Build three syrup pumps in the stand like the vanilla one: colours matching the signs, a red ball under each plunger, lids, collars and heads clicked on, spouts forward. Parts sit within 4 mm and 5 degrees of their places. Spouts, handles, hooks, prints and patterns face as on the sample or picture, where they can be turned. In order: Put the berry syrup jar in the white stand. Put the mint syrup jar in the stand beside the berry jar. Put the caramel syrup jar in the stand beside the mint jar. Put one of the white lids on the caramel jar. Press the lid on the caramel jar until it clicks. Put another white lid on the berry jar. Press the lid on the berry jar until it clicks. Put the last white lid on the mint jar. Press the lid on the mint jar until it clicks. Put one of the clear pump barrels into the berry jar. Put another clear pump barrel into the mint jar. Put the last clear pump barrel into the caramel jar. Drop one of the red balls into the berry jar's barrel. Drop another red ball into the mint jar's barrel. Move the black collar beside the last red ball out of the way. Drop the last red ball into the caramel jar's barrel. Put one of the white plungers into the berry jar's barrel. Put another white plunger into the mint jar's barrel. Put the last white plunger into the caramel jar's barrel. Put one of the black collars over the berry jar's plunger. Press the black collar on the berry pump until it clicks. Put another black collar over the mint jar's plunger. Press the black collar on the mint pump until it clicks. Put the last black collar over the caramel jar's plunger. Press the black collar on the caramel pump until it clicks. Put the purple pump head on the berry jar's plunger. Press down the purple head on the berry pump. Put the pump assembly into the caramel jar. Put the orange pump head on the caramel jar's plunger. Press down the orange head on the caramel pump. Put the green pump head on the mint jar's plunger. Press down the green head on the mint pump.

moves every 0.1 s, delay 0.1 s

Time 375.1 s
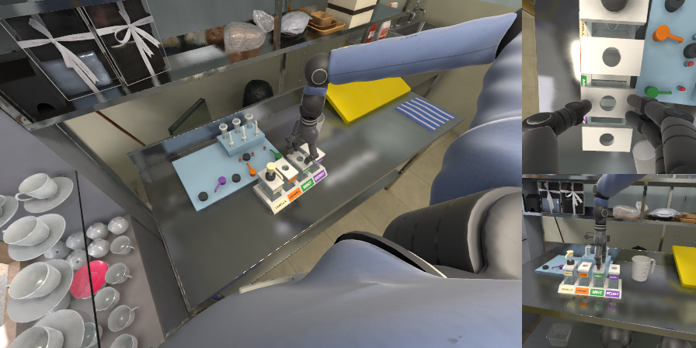C554 R540661400500600501439500579057t500459677i515539678m485539678e637538372 E476553

hold
R499499499
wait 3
R499492499t500498500i500502500m500502500
R498485501
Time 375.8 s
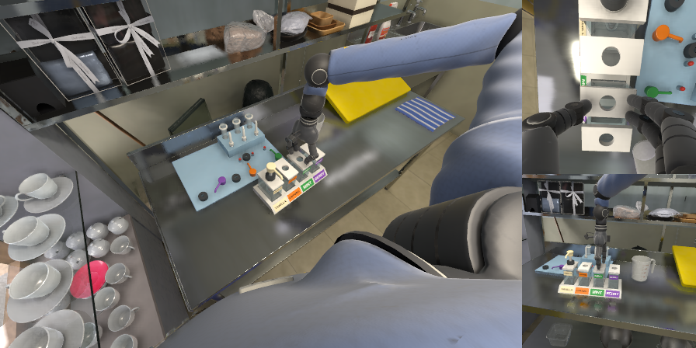C554 R540662400500600501439500579057t500459677i515539678m485539678e637538372 E476553

R493478507
R486475515
R477477527
R470482535e469487521
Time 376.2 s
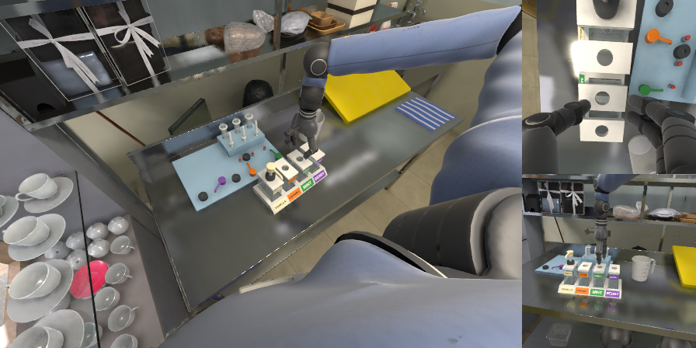C554 R537654404500600501439499579061t500458676i515541678m485541678e635535373 E476553

R466487541e463489524
R465490542e460491524
R466493542e459494523
R466494541e460495521
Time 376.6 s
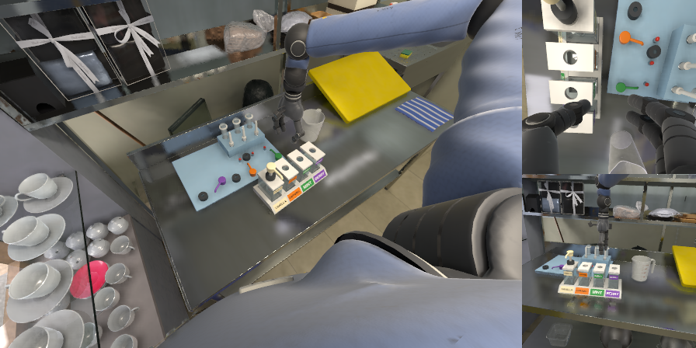C554 R524649420500600500439500579061t500458676i515541678m485541678e620530382 E476553

R466494542e459498520
R466494541e457499519
R465494542501499500500e455498518
R464493543e454500517
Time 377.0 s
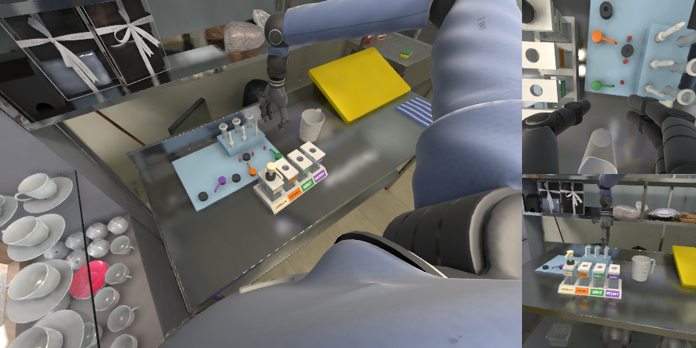C554 R510647438500600500439501579061t500458676i515541678m485541678e602528391 E476553

R465494542e452502516
R466495542e451502514
R466498542e448505513
R466500541e445509512
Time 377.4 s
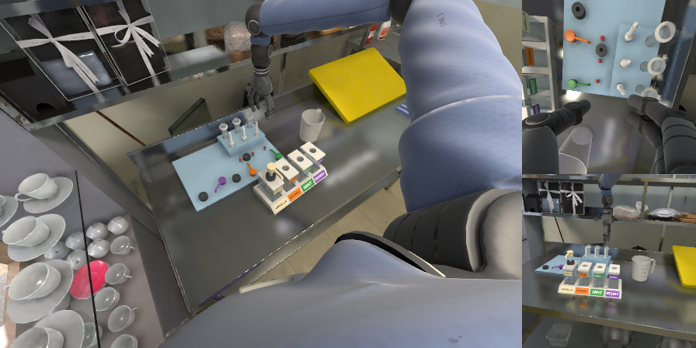C554 R496645456500600499438501578061t500458676i515541678m485541678e582527397 E476553

R470507536e448513510
R476513528e457514507
R485519518
R493522508
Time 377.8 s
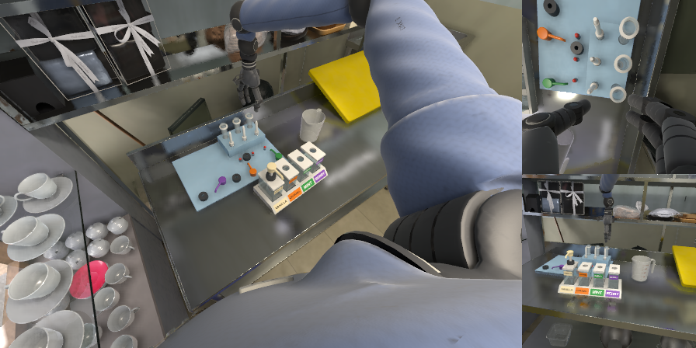C554 R484648471500600499438501578061t500458676i515541678m485541678e562530401 E476553

R499520502
R500512499
R500506498
hold
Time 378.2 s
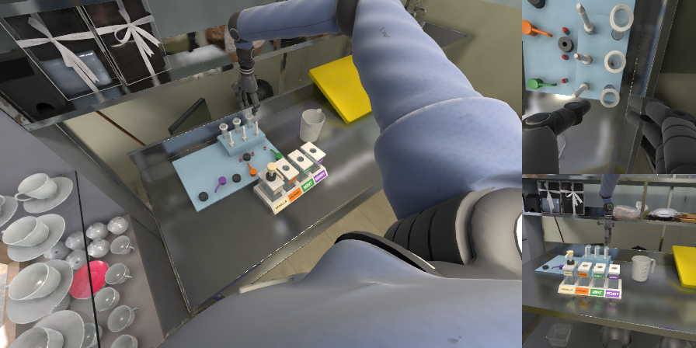C554 R482656474500600500438500578061t500458676i515541678m485541678e558535401 E476553

hold
hold
hold
hold
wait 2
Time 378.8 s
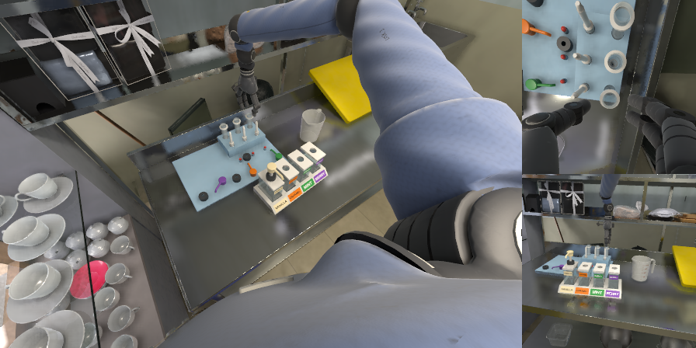C554 R482657474500600501438500578061t500458676i515541678m485541678e558536402 E476553

hold
R499497498
hold
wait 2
R500505498t500504500i500496500m500496500
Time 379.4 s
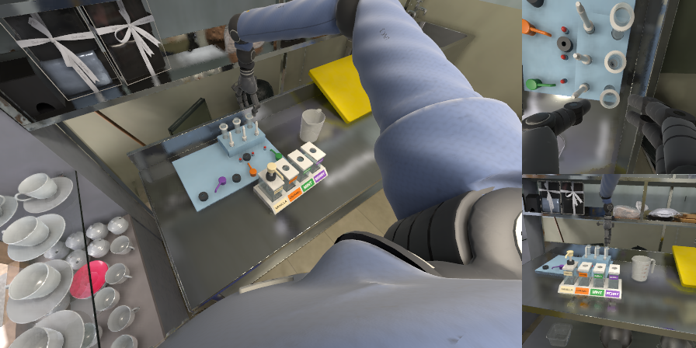C554 R482657474500600501438500578061t500458676i515541678m485541678e558536402 E476553

R499512499t500505500i500495500m500495500
R499518499t500505500
R499519499t500505500i500495500m500495500
R500516499t500505500i500495500m500495500
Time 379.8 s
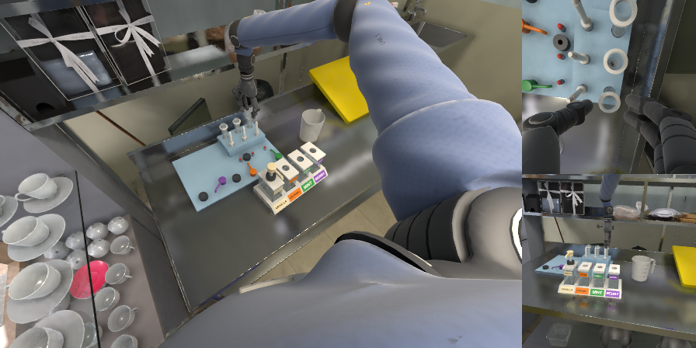C554 R481663474500600500438500578052t500462677i515536678m485537678e557539402 E476553

R500510499t500505500m500495500
R500505498t500505500i500496500m500495500
R500502497t500505500i500496500m500496500
R499500498t500505500i500496500m500496500
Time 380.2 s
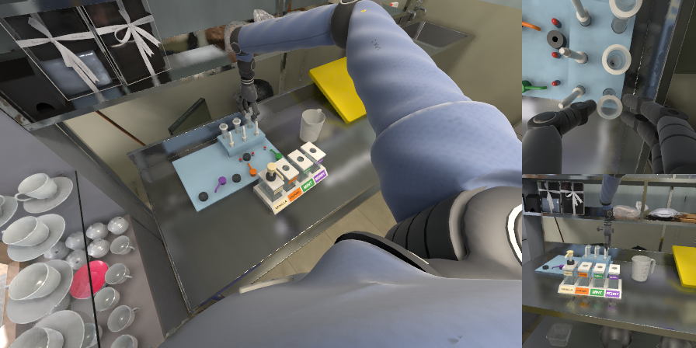C554 R481667474500600500438500578040t500468677i515531678m485531678e556542402 E476553

Rt500505500i500496500m500496500
Rt500501500i500501500m500501500
R500499498t500503499i500498500m500498500
Rt500506498i500496499m500496499
Rt500508497i500494498m500494498
Rt500507498
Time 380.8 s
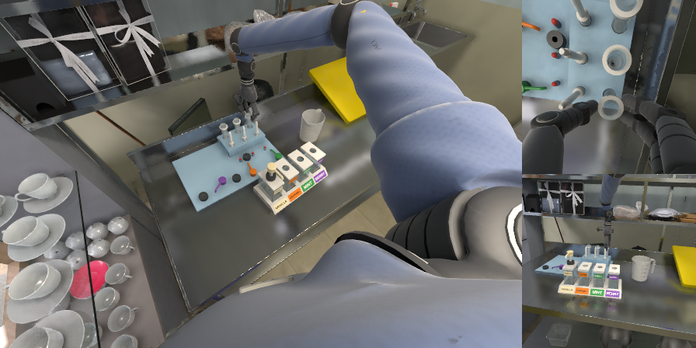C554 R481667474500600501438500578036t500471677i515530678m485529678e556543402 E476553

R500496499t500508498i500494499m500494499
R500492499t500507498e495496500
R499484498
R499475497
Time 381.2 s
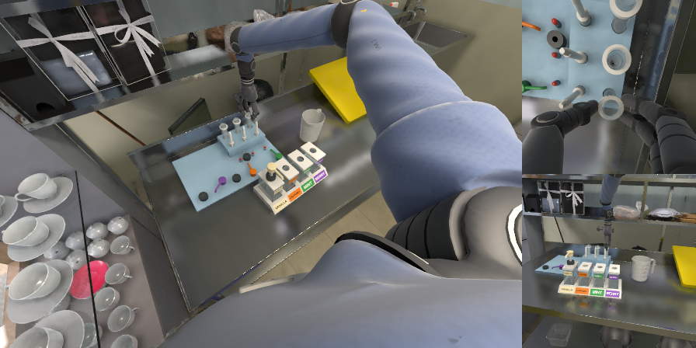C554 R482667474500600501438500578035t500472676i515529678m485529678e556541402 E476553

R499468498
R500466498
R503466495
R509466491
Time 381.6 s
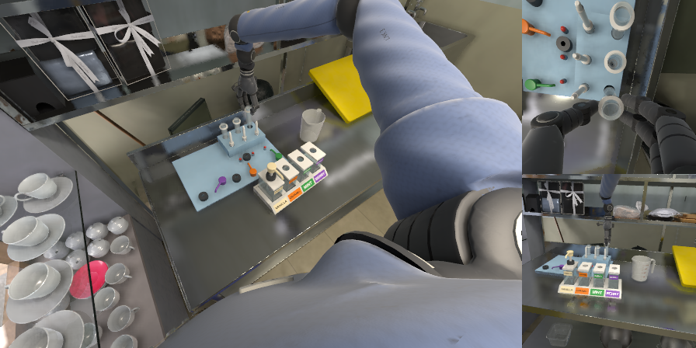C554 R482655474500600501438499578035t500472676i515529678m485528678e558535401 E476553

R519468483e525482495
R529469474e539481492
R536474468e544478489
R539479465e544478487
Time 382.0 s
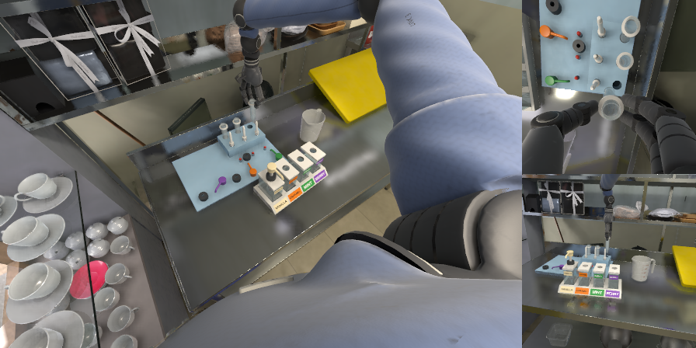C554 R489643468500600501438499578035t500472676i515529678m485528678e571526399 E476553

R539482464e545481485
R540484464e547489484
R540486464e548495483
R542486464e549498481
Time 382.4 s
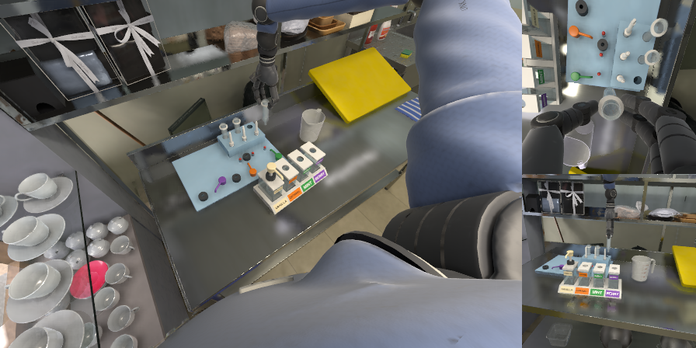C554 R505635454500600502438499578035t500472676i515529678m485528678e591518393 E476553

R541485464e548498479
R541485464e546500478
R540485464e544502477
R541485464e546504474
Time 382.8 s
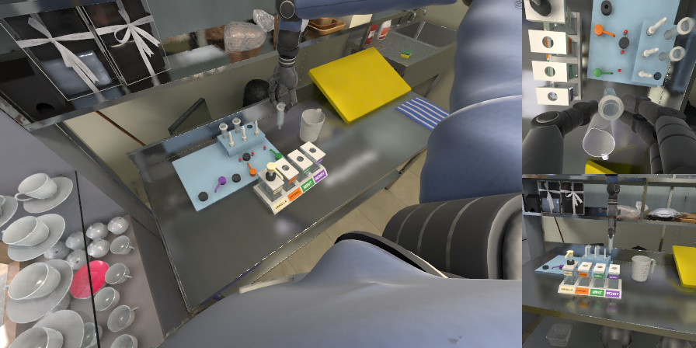C554 R522630440500600502438499578035t500472676i515529678m485528678e612516383 E476553

R541486464e544505473
R541486464e544507471
R541489464e543510470
R539492466e540512470
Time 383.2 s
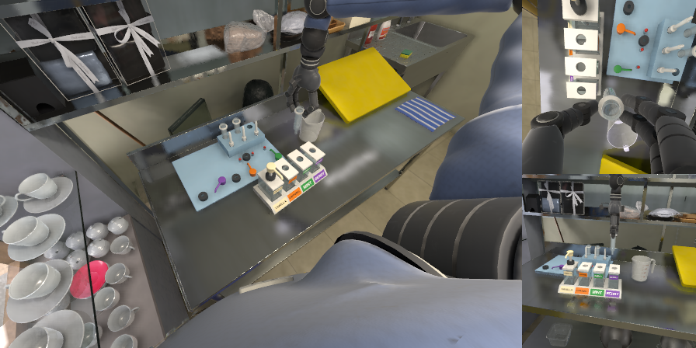C554 R540624426500600502438499578035t500472676i515529678m485528678e632518372 E476553

R533499471e532506473
R526507476e525505478
R516515484e514507488
R508520491
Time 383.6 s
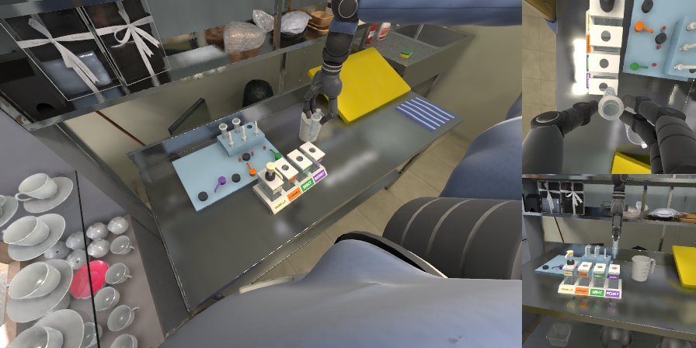C554 R554624415500600501438499578034t500472676i515529678m485528678e646521361 E476553

R503519496
R500512499
R499504498
R499500498500499500500
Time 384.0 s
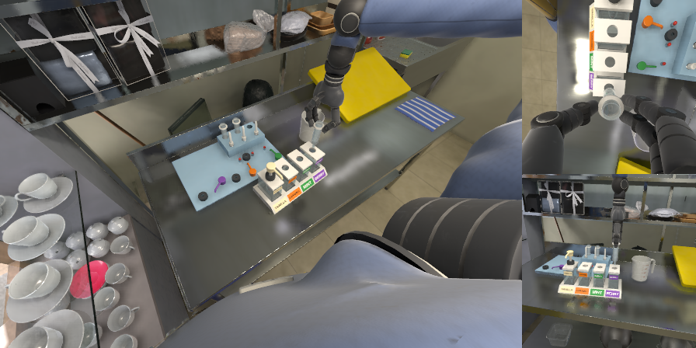C554 R556632413500600500438500578034t500472676i515529678m485528678e647524360 E476553

hold
hold
hold
hold
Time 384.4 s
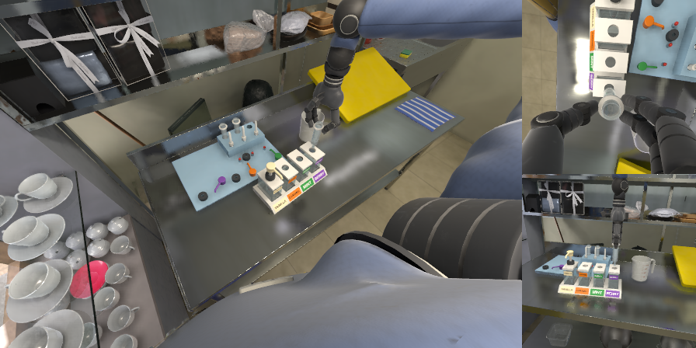C554 R556632413500600500437500578034t500472676i515529678m485528678e647524360 E476553

hold
R500504498
R500509497
R500514497
R499515498
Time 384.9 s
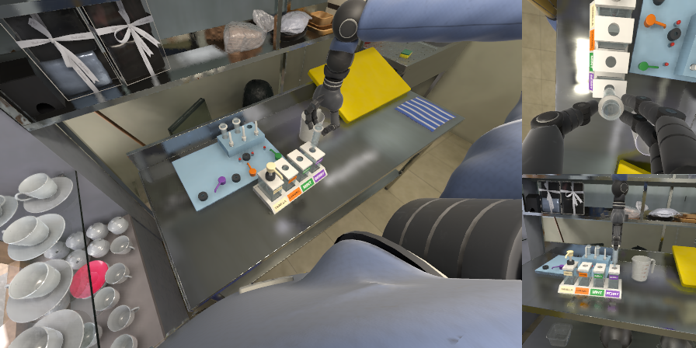C554 R556635413500600500437500578034t500472676i515529678m485528678e647525360 E476553

R499517498t500506499i500493498m500494498
R499517498e501505501
R500520498e499505502
R500522499
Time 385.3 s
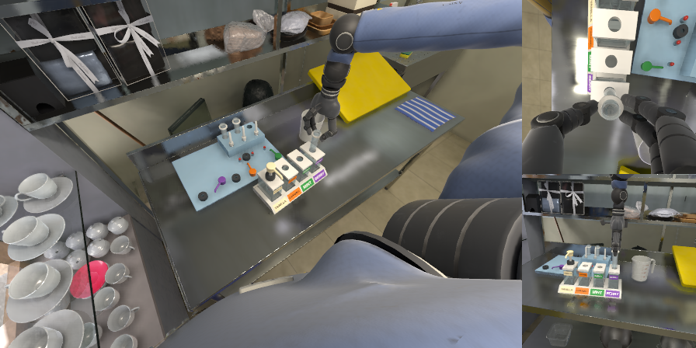C554 R556643412500600500437500578035t500471677i515529678m485528678e646527361 E476553

R500526499
R500528499
R500529498
R501527498e502521502
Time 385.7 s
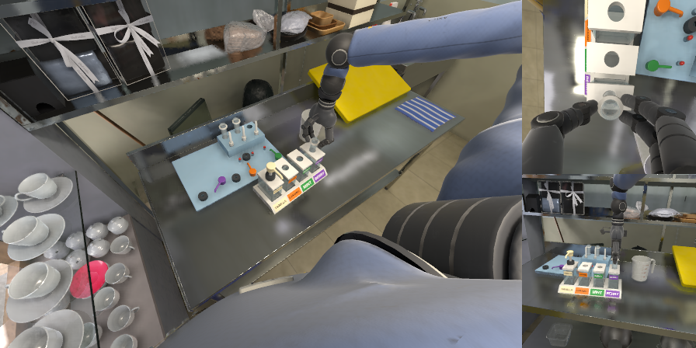C554 R556655412501600500437501578035t500471677i515528678m485528678e645530363 E476553

R500520499
R500512498
hold
R499500498
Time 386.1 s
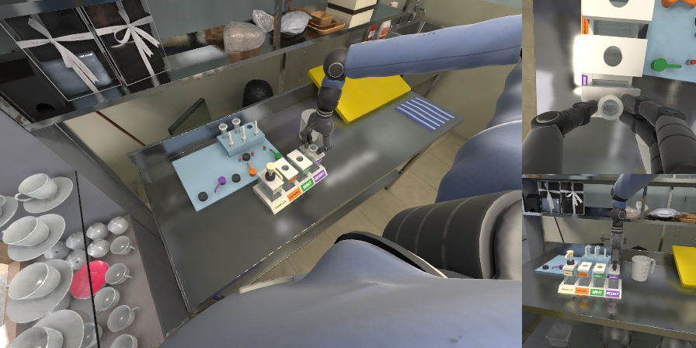C554 R557663412500600500437500578034t500471677i515528678m485528678e644536365 E476553

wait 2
Rt500504499i500497499m500497499
R500499499t500501500i500499500m500499500
R500498498t500498500i500502500m500501500
R499496498t500497500i500503500m500503500
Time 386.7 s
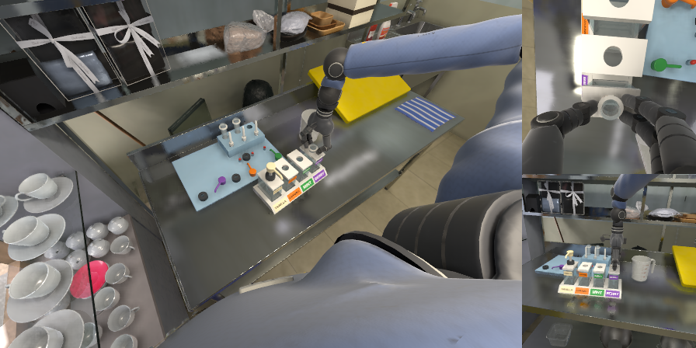C554 R557663413500600500437500578036t500471677i515529678m485528678e644536365 E476553

R499491498t500496500i500504500m500504500
R499483499t500491500i500508500m500508500
R496475500t500489500i500509500m500510500
R491470503
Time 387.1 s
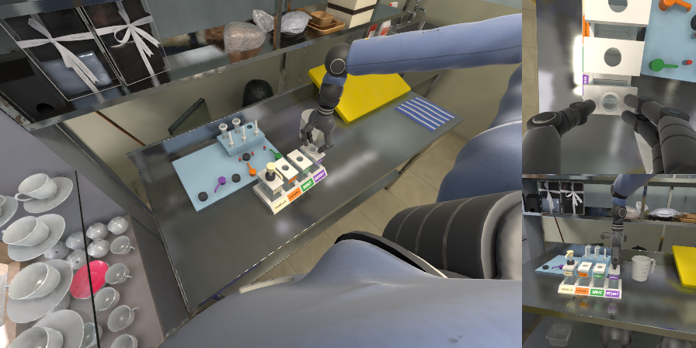C554 R557658412500600500437500578048t500464677i515535678m485534678e645535364 E476553

R480471509i500504500m500505500e486485511
R468475516i500502500e473482521
R458482523e462483529
R452489526e456487532
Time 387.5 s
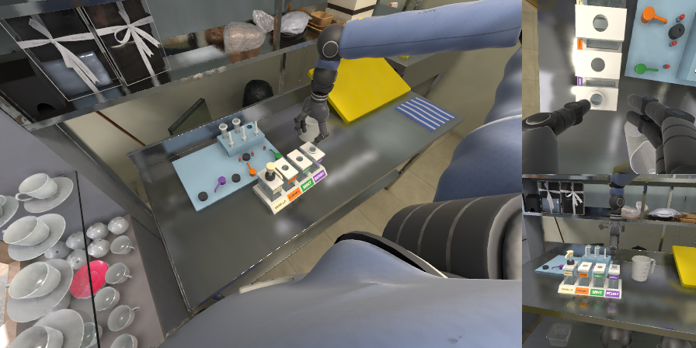C554 R547648418500600500437500578061t500458677i515540678m485540678e640529368 E476553

R449493527e453489532
R450495526e452493530
R450495526e451495528
R450496526501501501500e452496525
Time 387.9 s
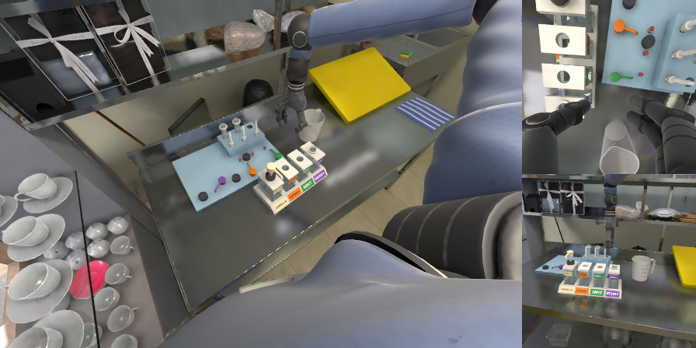C554 R527646429501600500437501578061t500458677i515541678m485541678e620524381 E476553

R450496527
R450496527
R450496527
R449496527e446500518
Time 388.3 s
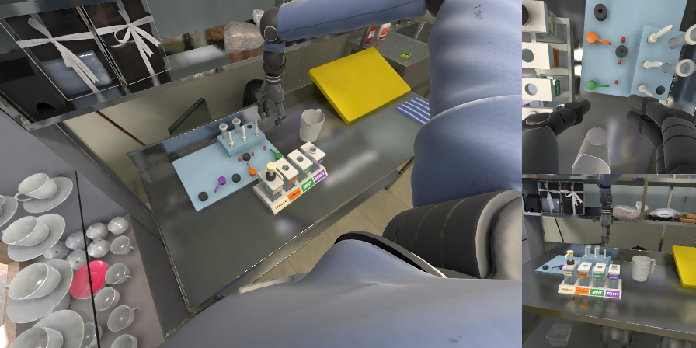C554 R506645441500600500438500578061t500458677i515541678m485541678e599522391 E476553

R450497526e444500516
R450496527501500500500e443502514
R450498527e444507512
R451501526e443509510
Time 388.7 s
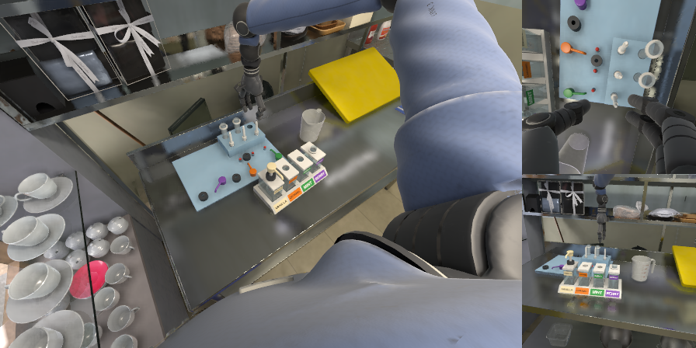C554 R485644453500600500438501579061t500458677i515541678m485541678e576521397 E476553

R455508523
R463513520
R475520513
R487523507
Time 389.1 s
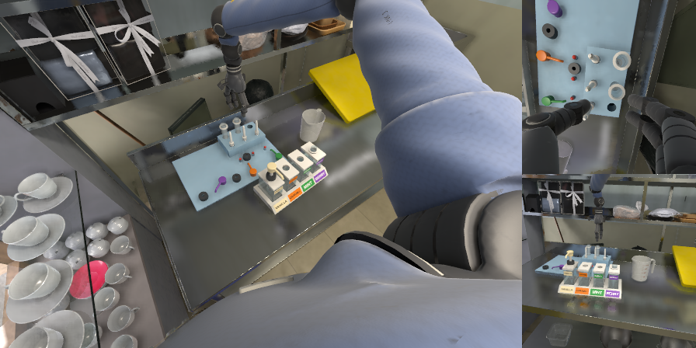C554 R468648462501600499438501578061t500458677i515541678m485541678e554525400 E476553

R496520501
R499513499
R500506498
hold
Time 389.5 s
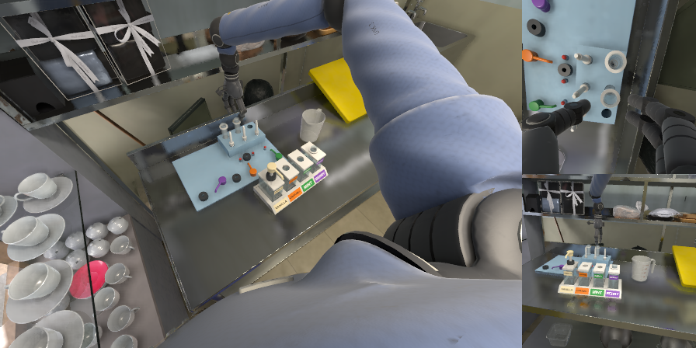C554 R466656463500600500438500578061t500458677i515541678m485541678e549531401 E476553

hold
hold
hold
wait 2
R499505499t500505500i500495500m500495500e492506501
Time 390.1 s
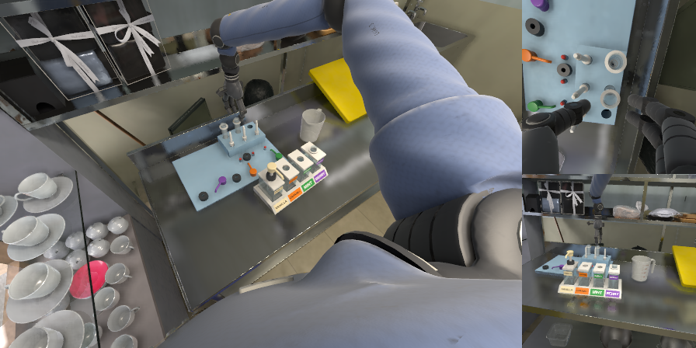C554 R466657463500600500438500578061t500458677i515541678m485541678e550532401 E476553

R499511500e492509501
R498517499t500505500e492513501
R499519499t500506500i500495500m500495500e491517502
R500516499t500506500i500495500m500495500e494516502
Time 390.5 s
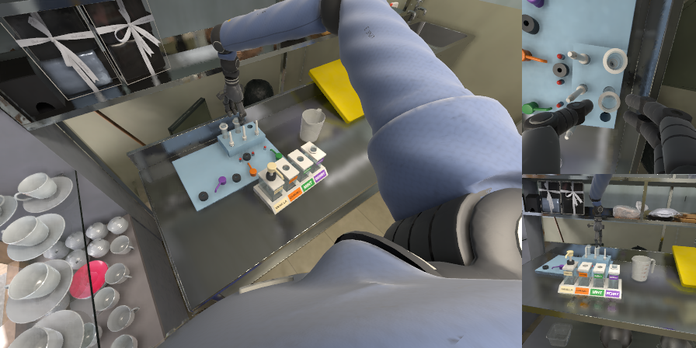C554 R466662464500600500438500578052t500462677i515536678m485536678e548533402 E476553

R500510499t500506500i500495500m500495500e494511501
R500506498t500506500i500495500m500495500e497507500
R500502498t500506500i500495500m500495500
R500499499t500506500i500495500m500495500
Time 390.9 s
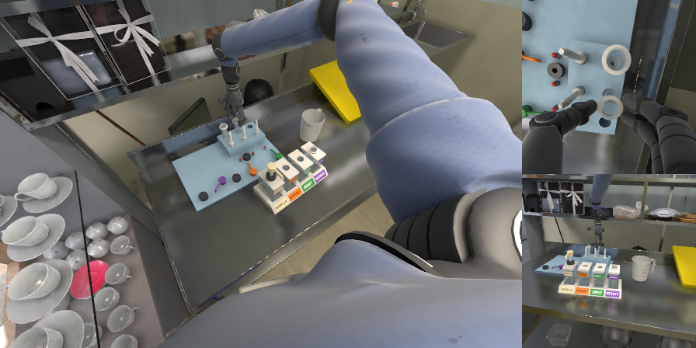C554 R466667464500600500438500578038t500470677i515530678m485530678e547537402 E476553

Rt500501500i500499500m500495500
Rt500503499i500499500m500499500
R500500498t500506498i500496499m500497499
Rt500510496i500494498m500496498
Rt500509497m500495498
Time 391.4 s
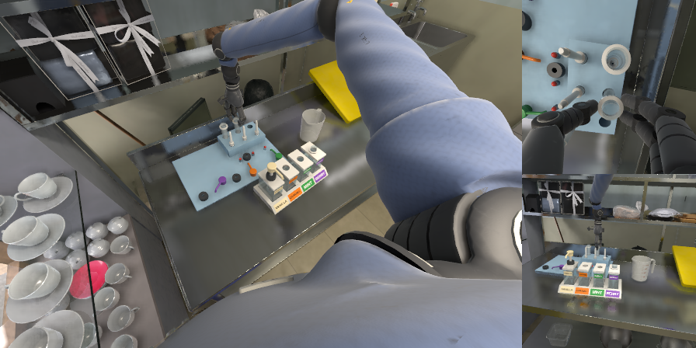C554 R466667464500600500438500578035t500471677i515529678m485529678e547537402 E476553

Ri500494499m500494499
R500496499
R499492499
R499483498
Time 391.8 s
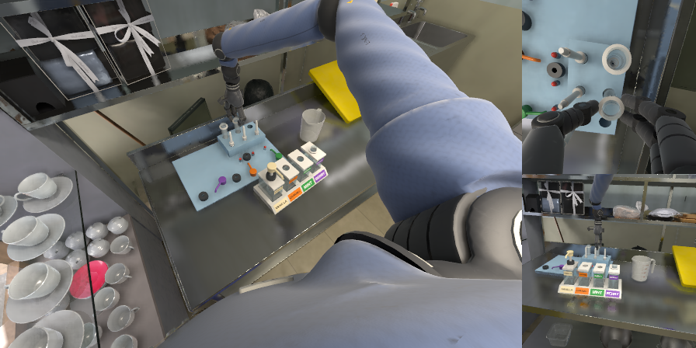C554 R466667464500600500438500578034t500473676i515529678m485529678e547537402 E476553

R499474498
R500467498
R500466497
R503464495e504480497
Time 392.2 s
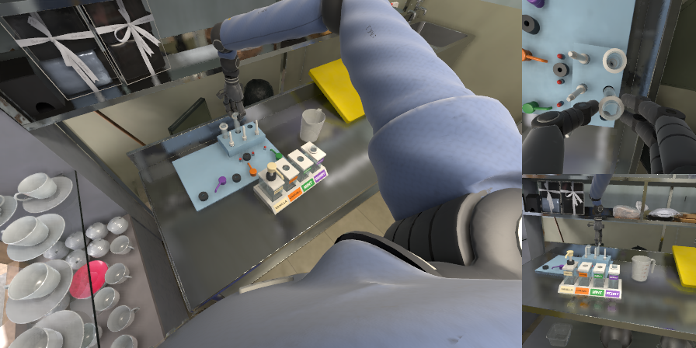C554 R466658464500600501438499578034t500473676i515529678m485529678e549533401 E476553

R508462491
R517463483
R526466476
R533470470
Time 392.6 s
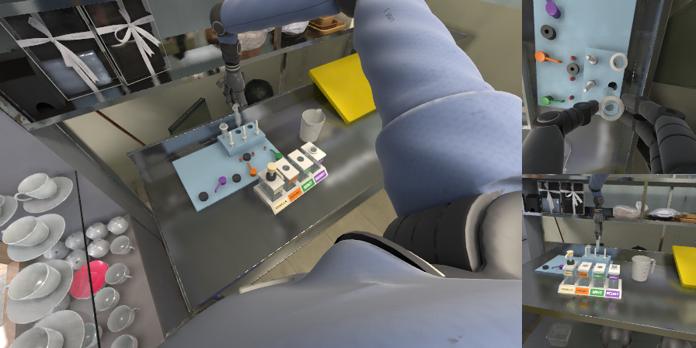C554 R470644460500600501438499579034t500473676i515529678m485529678e557523400 E476553

R538476465e547486491
R539481463e548489489
R540483463e548492488
R541486463e547496487
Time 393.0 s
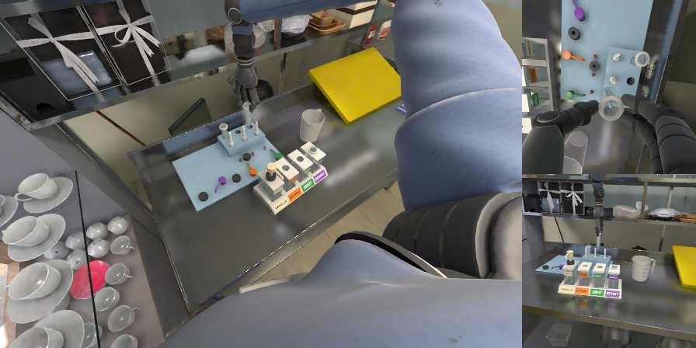C554 R484634448500600502438499578034t500473676i515529678m485529678e577516396 E476553

R541487463e548497485
R541489462e546497483
R541488461e543486479
R541488461i500493498m500493498e542485477
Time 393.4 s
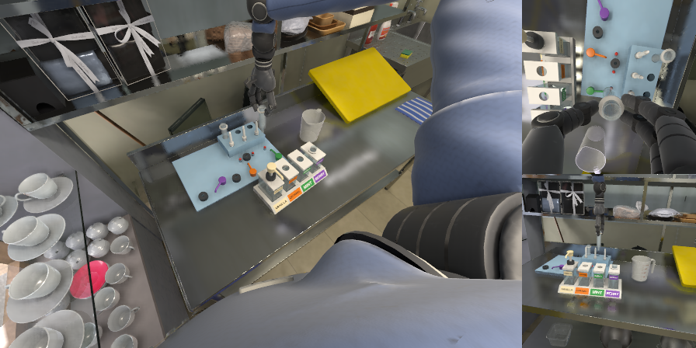C554 R502629433500600501438499579034t500473676i515529678m485529678e598514389 E476553

R541487462e545494476
R541488462e547503476
R542489462e547506474
R542491462e546509473
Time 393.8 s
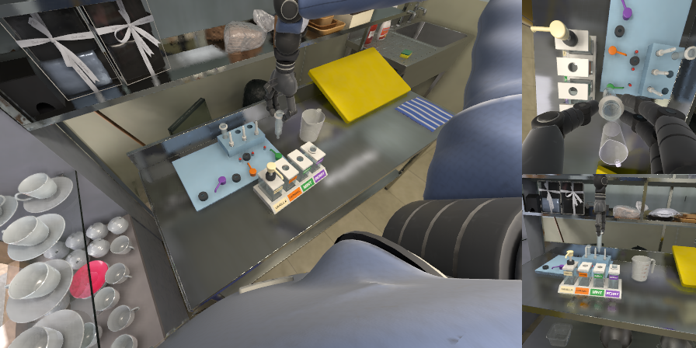C554 R519624418500600501438499578034t500473676i515529678m485528678e617510379 E476553

R540495463e544513473
R534502468e537515477
R527509474e529516482
R518517483e518516490
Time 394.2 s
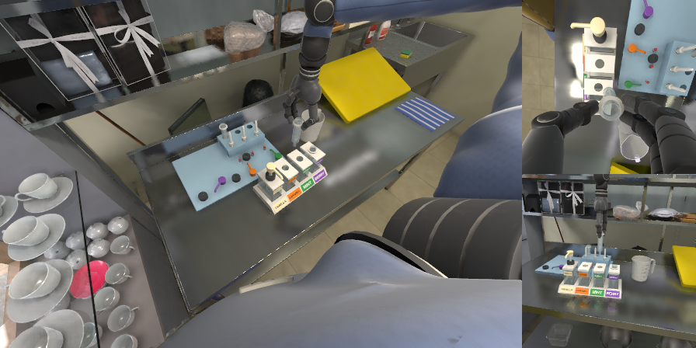C554 R535622404499600501438499579033t500473676i515529678m485528678e635514368 E476553

R509521490e510514496
R503519496
R500512498
R500505498
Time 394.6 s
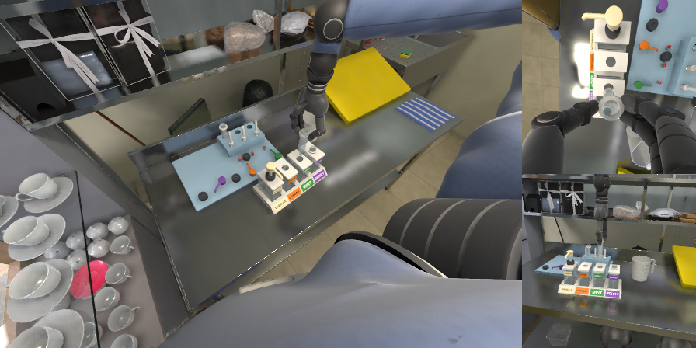C554 R540630400500600500438500578033t500473676i515529678m485528678e639519366 E476553

hold
hold
hold
R499499499
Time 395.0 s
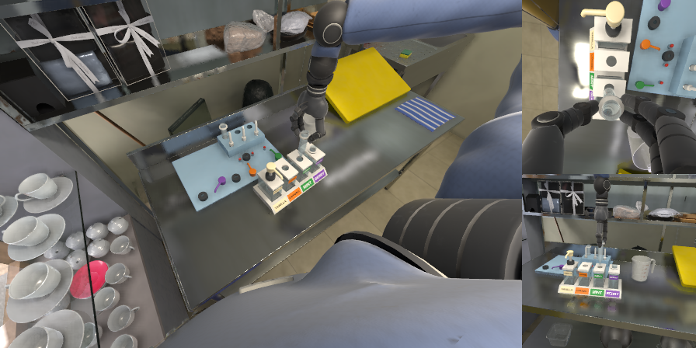C554 R541632400500600500438500579033t500473676i515529678m485528678e639520366 E476553

hold
hold
Rt500507499i500493498
R499498498
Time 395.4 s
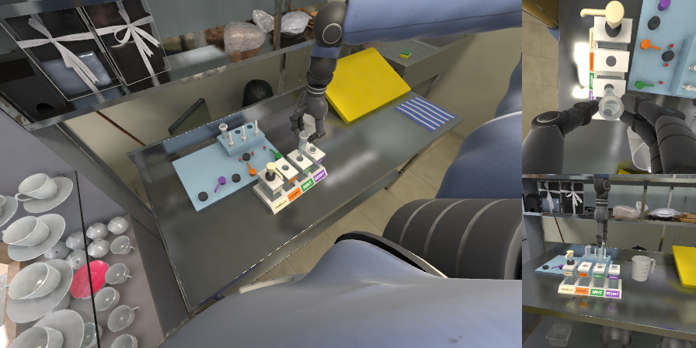C554 R541632400500600500438500579033t500473676i515529678m485528678e639520366 E476553

hold
R499499498
R499503497
R499509497
